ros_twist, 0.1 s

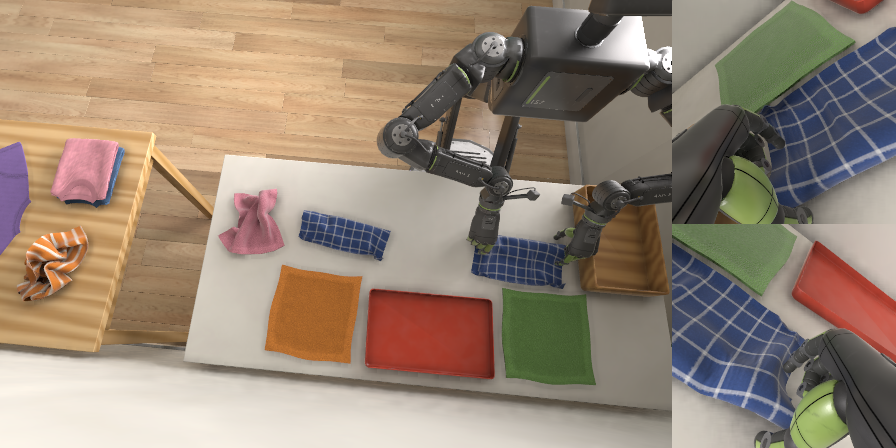R 443 -121 27, 0 9 -100, 100 -3 0, 44, tips 15 6 124, 15 87 125, 7 44 75, -10 41 65, -22 39 60. L 454 110 29, 1 -8 -100, -100 4 -1, 44, tips 15 -7 124, 15 -87 125, 6 -44 74, -10 -40 66, -21 -39 60. Base. Camera 773 -538 1125, -29 -3 -96, -10 99 0

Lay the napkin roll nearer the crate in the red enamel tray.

right_twist: {linear: {x: 0.000, y: 0.006, z: -0.036}, angular: {x: 0.00, y: 0.00, z: 0.00}}
right_gripper: {position: 0.044}
right_thumb: {thumb_x: 0.000, thumb_y: 0.000, thumb_z: 0.000}
right_index: {index_x: 0.000, index_y: 0.000, index_z: 0.000}
right_middle: {middle_x: 0.000, middle_y: 0.000, middle_z: 0.000}
right_ring: {ring_x: 0.000, ring_y: 0.000, ring_z: 0.000}
right_little: {little_x: 0.000, little_y: 0.000, little_z: 0.000}
left_twist: {linear: {x: 0.000, y: -0.005, z: -0.032}, angular: {x: 0.00, y: 0.01, z: 0.06}}
left_gripper: {position: 0.044}
left_thumb: {thumb_x: 0.000, thumb_y: 0.000, thumb_z: 0.000}
left_index: {index_x: 0.000, index_y: 0.000, index_z: 0.000}
left_middle: {middle_x: 0.000, middle_y: 0.000, middle_z: 0.000}
left_ring: {ring_x: 0.000, ring_y: 0.000, ring_z: 0.000}
left_little: {little_x: 0.000, little_y: 0.000, little_z: 0.000}
cmd_vel: {linear: {x: 0.000, y: 0.000}, angular: {z: 0.00}}
